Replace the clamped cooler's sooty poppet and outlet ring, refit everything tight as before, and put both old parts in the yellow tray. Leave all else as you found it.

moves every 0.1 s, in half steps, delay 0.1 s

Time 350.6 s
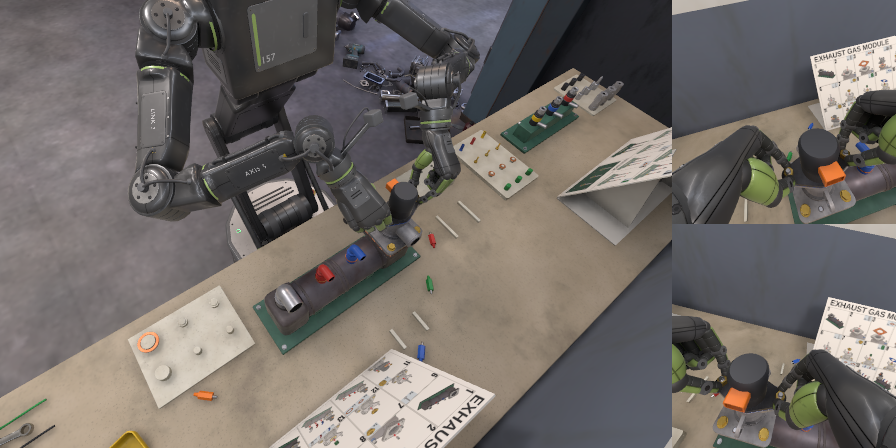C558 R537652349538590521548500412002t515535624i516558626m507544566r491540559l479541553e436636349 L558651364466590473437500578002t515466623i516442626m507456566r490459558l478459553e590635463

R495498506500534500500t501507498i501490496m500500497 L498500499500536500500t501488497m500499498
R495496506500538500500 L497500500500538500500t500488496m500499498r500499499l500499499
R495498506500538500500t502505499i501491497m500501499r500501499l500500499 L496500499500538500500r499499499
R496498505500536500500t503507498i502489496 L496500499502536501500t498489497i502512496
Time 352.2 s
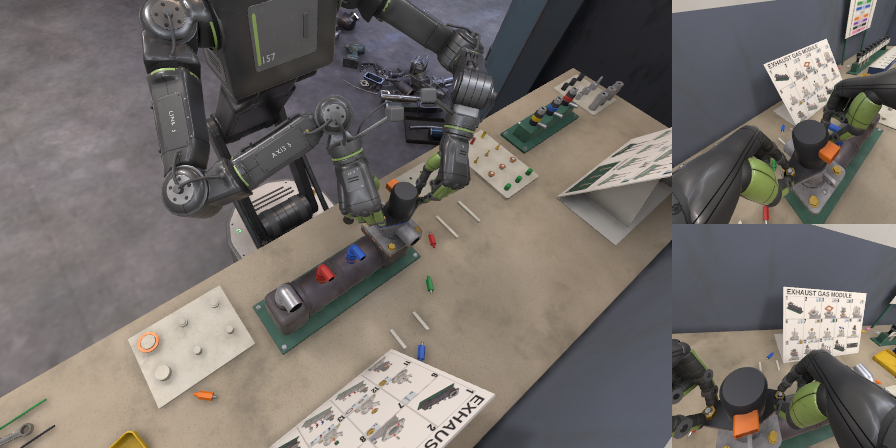C558 R537651349544590501502500400002t514536623i516559626m507545563r490543556l478542551e448639352 L559651364457590492481500598001t514465623i516443625m507455563r490457556l478458551e592632463

R497498507500540500500t504507498i502489496 L490502500502540501500t502492498i502509497
R496498505500526500500t501502500i500496499 L489502501502526501500t500498499i500503499
Rt500498501i499501500 Lt499501500i500498500
Rt501496500i499503499 Lt499504500i500496500
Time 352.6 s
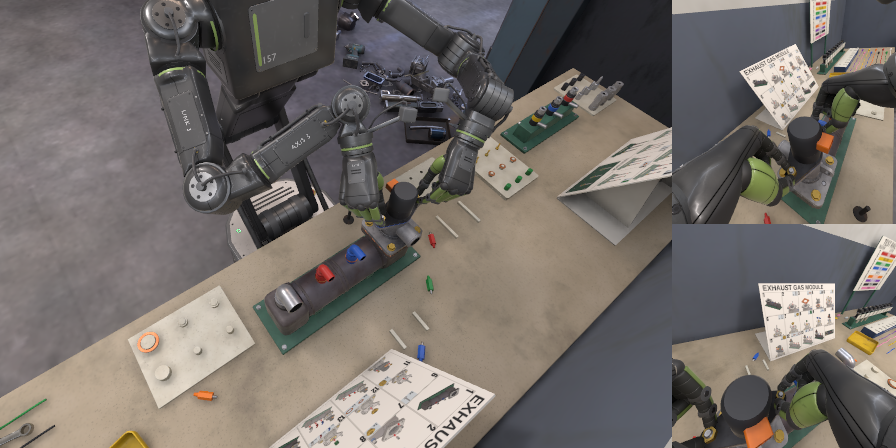C558 R537651349543590491479500402003t513536624i516561626m507545563r490543556l478542551e456639354 L559651364456590501503501600002t514466623i516443625m507455563r490457556l478458551e591631459

Rt501494500i499504499 Lt499505500i499495500
Rt501493500i499504499m500498503r500498503l500498504 Lt500507500i499493500m500501505r500502504l501502503
Rm500499503l500499503 Lt501503501i499493500m500501504r500501504l500501503
Rm500499508r500498507l501498506 Lt501502501i499492500m500501508r500502507l501502505
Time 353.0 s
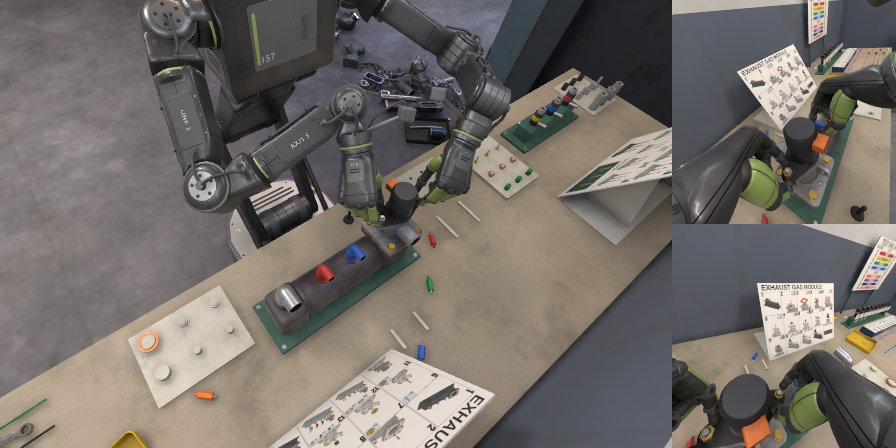C558 R536651350543590491479500402011t515529624i515566625m507544565r490541558l478540554e456639355 L558651364456590501503500600010t514472624i515438625m507456566r490459559l478459553e591632459

R498498499500496500500t500499501r500500504 L500502500501498498500l500501503
R498498499500480500500i500499500m500500504r500500503l500500503 L499500502501482498500i499493501m499499504r500500504
R498496496500464500500m499500502r500500502l500500502 L497498503500462500500m499500502r500500502l500500502
R495496496500456500500m499500502r500500502 L496496505500454500500m500500502r500500502
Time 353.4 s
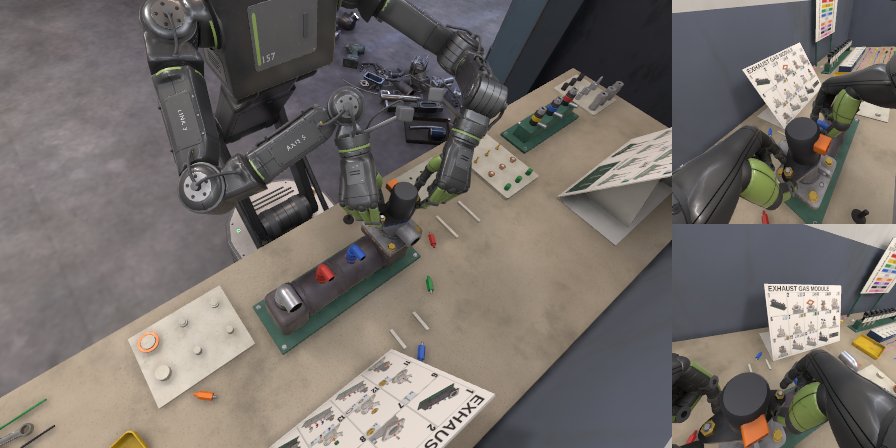C558 R537651349543590497493500400012t515528625i515566625m507543571r490541563l478539558e452638353 L558651364456590495489500599014t514472624i515430625m506456572r490459564l478460556e591632462

R497496497500454500500r500500502 L498494506500454500500i500501501m500500502
R498496496501454498500m500500502r500500502l501500501e449490484 L498496506500454500500i500504500m500500502r500500502l500500502
R500496497501458498500 L496496505500458500500
R498494499500474497500r500499501 L497496503500474500500
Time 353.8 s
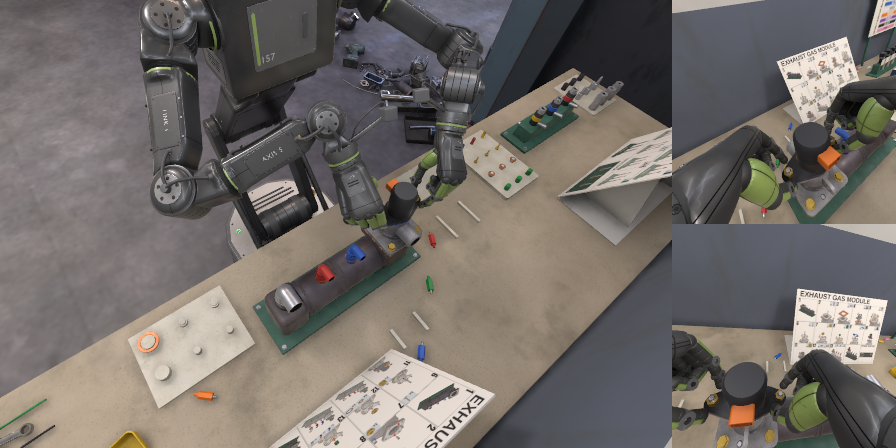C558 R536651349542590511523500403012t515528625i515566625m506543573r490541565l479539559e443637350 L558651364460590483460500592013t514472624i515432626m506457574r490460566l478460559e592633464

Li500502500
L499498502500498500500
L499498502
Ll501501500
